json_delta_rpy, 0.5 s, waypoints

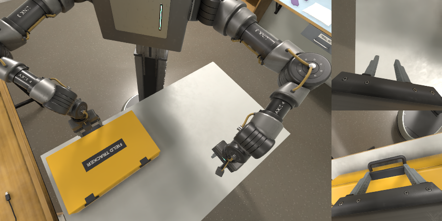R 467 -188 83, 4 3 -100, -70 71 -1, 90. L 530 420 151, 0 0 -100, -71 -71 0, 43. Camera 720 153 875, -48 0 -88, -15 98 9

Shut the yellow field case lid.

{"right": {"position": {"x": 0.0, "y": 0.0, "z": -0.1}, "rotation": {"roll": 0.0, "pitch": 0.7, "yaw": 0.0}, "grip": 0.93}, "left": {"position": {"x": -0.7, "y": 0.2, "z": -0.3}}}
